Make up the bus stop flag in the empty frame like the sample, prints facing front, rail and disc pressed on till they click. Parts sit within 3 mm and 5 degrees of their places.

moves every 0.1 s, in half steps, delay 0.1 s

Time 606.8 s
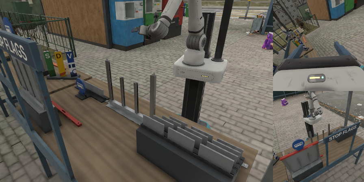C529 R505553541457520588589528536110e578479539

hold
B503500498
B510500492
B520500484
B530499474
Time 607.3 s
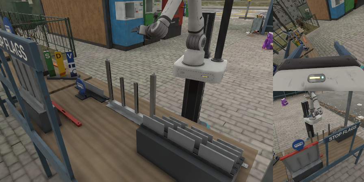C529 R503552539458520589589528536110e576479536

R497502498 B538499465
B543499458
B546498455
B546497453
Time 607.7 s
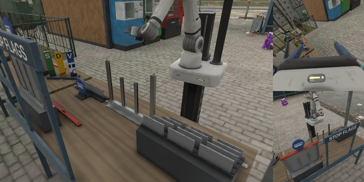C529 R491553532465520592591528529110e564479524

B543497454
B537496459
B530495469
B520494483
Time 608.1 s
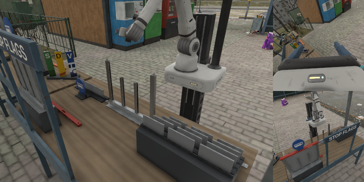C529 R480553530475519595594528520110e554479516

B510493498
R504498502
hold
hold
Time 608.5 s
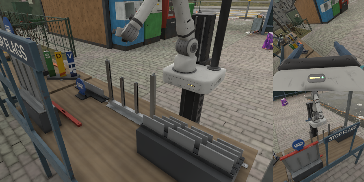C529 R478553530477520595594528517110e549479513

R505508478487500512460 B500500500
R515516456473500527460
R526524430459502542460
R532530411448504550460
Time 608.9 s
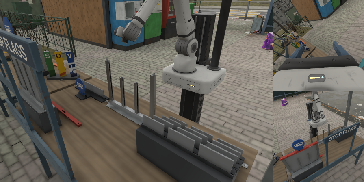C529 R480556522473531591588547511092e553478513

R537534400441508551460
R543536396438512547460
R548536392436518542460
R551534389436520537463
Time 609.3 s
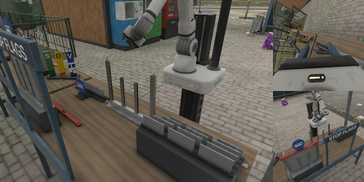C529 R489563500464556575566572478056e561476513

R558532390436524533500
R563530393439526528500
R567528395440528521500
R570528396442528518500
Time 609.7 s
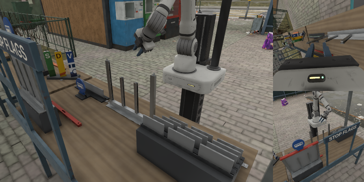C529 R502569478461575553543566438028e567475514

R575528399443532511500
R578526403445532506500
R580524404449534503500
R585524406452536498500
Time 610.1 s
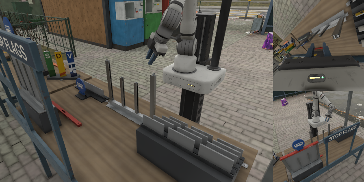C529 R518575457465589530520538410028e570475513

R588526410454536494500
R591526414457536492500
R592528419461538489500
R594532420462540486500
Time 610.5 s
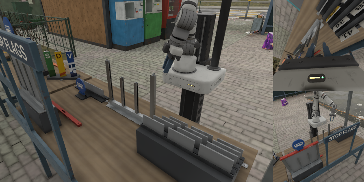C529 R536581439473596510495509400028e573476510

R595536422466540483500
R595542427471538481500
R594550433477538479500
R591558439479538478500
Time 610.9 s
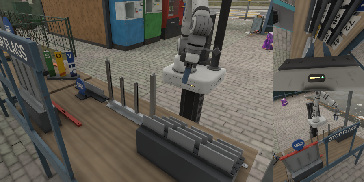C529 R556589424486599495467491406028e575478503

R587570448485536481500
R580582457491532482500
R568594467496528485500
R555604476500526487500
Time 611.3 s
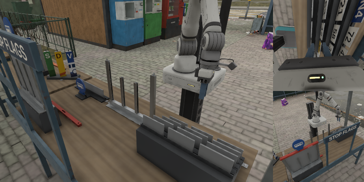C529 R573606415495599490444490418028e578483489

R543612490503520490500
R533616501506516492500
R523614512509510496500
R513606518510506498500
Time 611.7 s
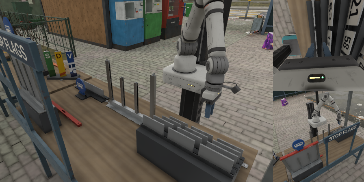C529 R580629414500600495434496425028e580494471

R505582521509504500500
R501556516507502499500
R500528509
hold
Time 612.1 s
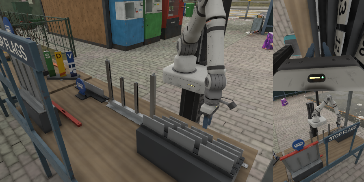C529 R581642417500600500433500426028e580502463

hold
hold
hold
R495510502
R489522504
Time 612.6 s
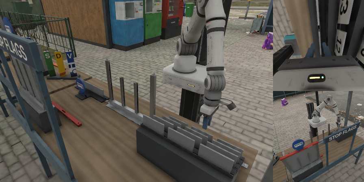C529 R581643418500600500433500426028e580502462

R487534503
R488540501500502500500
R493534501
R497524501
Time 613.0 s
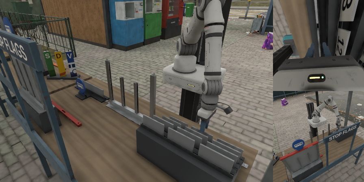C529 R579650418500600501432500427028e579507458

R500512500
hold
hold
R502500501500500500472
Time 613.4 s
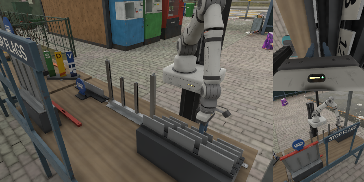C529 R578652418500600500432500427028e579508457

hold
hold
hold
hold
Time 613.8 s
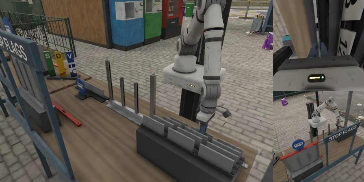C529 R579652418500600500432500427007e579508457

hold
R500496500
R500482500
R499462502
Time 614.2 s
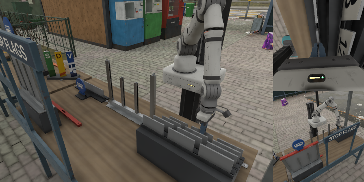C529 R579652418500600500432500427005e579508457

R498436504
R496414504
R490398511
R483394521497500501500
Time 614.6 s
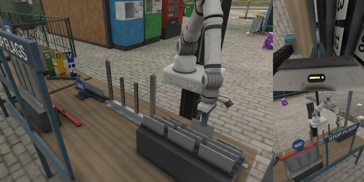C529 R578637419500600500432500427005e579500465

R470400532491500500500
R461408543484500501500
R450422551476500504500
R442434558470500507500
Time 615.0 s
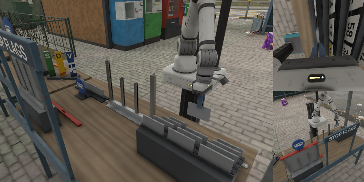C529 R570615427499599489432491427005e575482491

R433446567471500508500
R430454572479500510500
R429462578494502508500
R430464581508502506500
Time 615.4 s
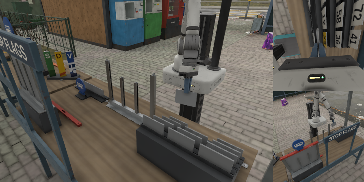C529 R556605442494596474433476429005e574475513

R427464582511502505500
R425462578510500507500
R423462578507502508500
R419462571507502508500
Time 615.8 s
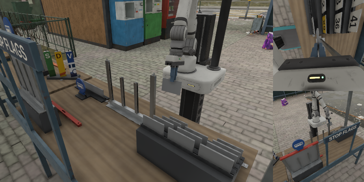C529 R543598457491597479434478428005e575473525

R413462566507502508500
R409462561506502510500
R405462555503502513500
R401462551499500515500
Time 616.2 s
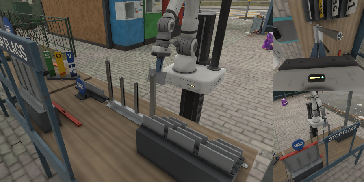C529 R523589472484597482434475429005e581473535

R398460547497502519500
R396460546498502521500
R398460547503502517500
R400462548507502508500
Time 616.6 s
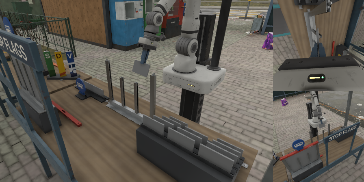C529 R502581482472594480437466430005e582473536

R404464548514502494500
R409466548520502483500
R414468546522502475500
R418470546520500470500
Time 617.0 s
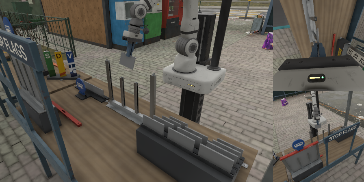C529 R483574492481598491434481427005e570473530

R418468546515500470500
R419468544511500474500
R435474535507500486500
R454482524503500495500
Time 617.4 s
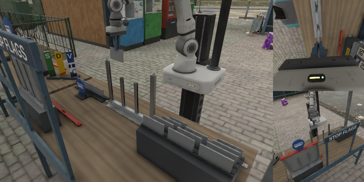C529 R467568501500600500432500426005e552477525

R478490512
R494496504
hold
hold
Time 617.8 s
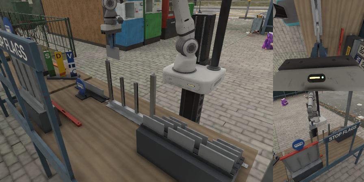C529 R465567502500600500432500426005e550477525

R502508496501500498500
R504518493
R504524493502500496500
R503524495
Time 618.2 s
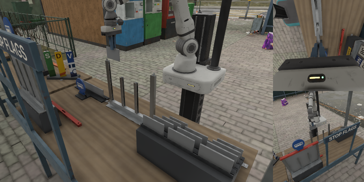C529 R465569501501600500432501426005e549478525

R501526498
R501530498
R500546500
R500566500
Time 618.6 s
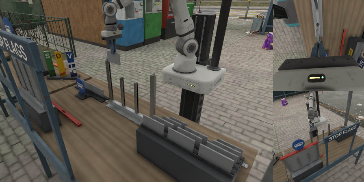C529 R465577501502600501432502426005e546479524

R500582500
R500588500
R500586500
R499584502
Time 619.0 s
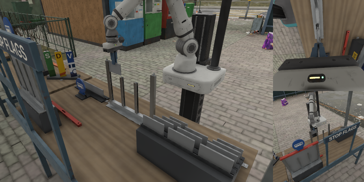C529 R465595501502600501432502426005e538482521

R499594502
R500604500
R500610500
R500610500
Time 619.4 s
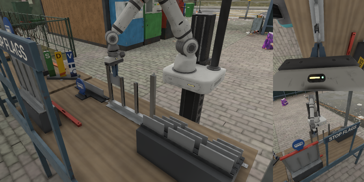C529 R466616501502600501432502426005e526489518

R500610500
R499606502
R499590502
R499568502502500501500
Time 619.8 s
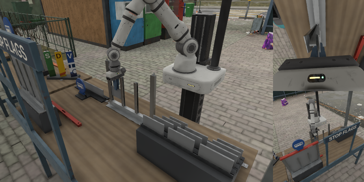C529 R466638501502600501432502426005e512500514

R500544500
R497526501
R499512502
hold
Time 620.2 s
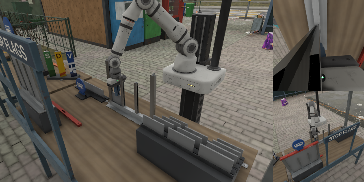C529 R466645501502600501432502426005e508504513

hold
hold
R500500500500500500500
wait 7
R500500500500500500523
hold
hold
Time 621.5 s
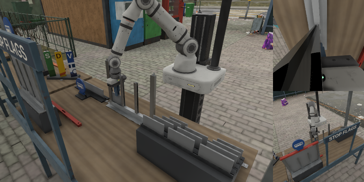C529 R466645501502600501432502426008e509504513

hold
hold
hold
R500494500
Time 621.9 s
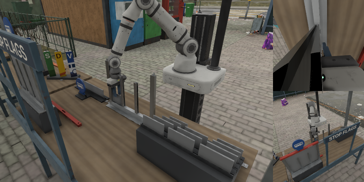C529 R466645501502600501432502426028e509504513

R500476500
R500450500
R502420501
R503396499
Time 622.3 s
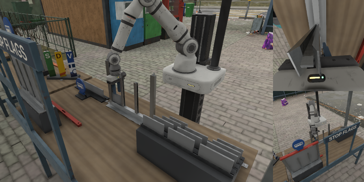C529 R466635501502600501432502426028e514498515

R505386494
R511386488
R516390477
R521392468499500502500
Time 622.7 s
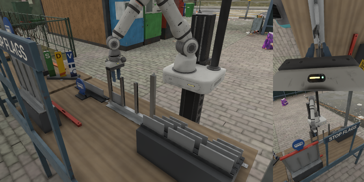C529 R467614499502600501432502426028e526489517

R524400456494500513500
R526412448490500524500
R530428441486500529500
R531442435482500531500
